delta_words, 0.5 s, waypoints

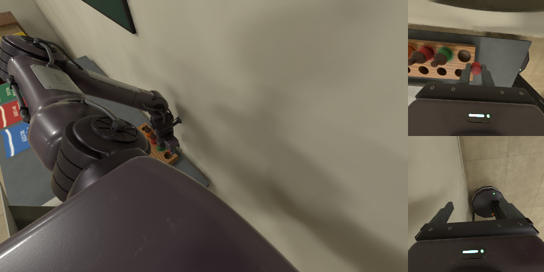R 390 552 -348, 0 100 0, -74 0 -67, 110. L -158 664 402, 0 100 0, 68 0 -73, 24. Base. Head 48 54. Camera 803, 0 81 59, 100 0 0

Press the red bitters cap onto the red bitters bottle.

R right 0 L left 63 up 22 away 64 tipaway 0 close 24
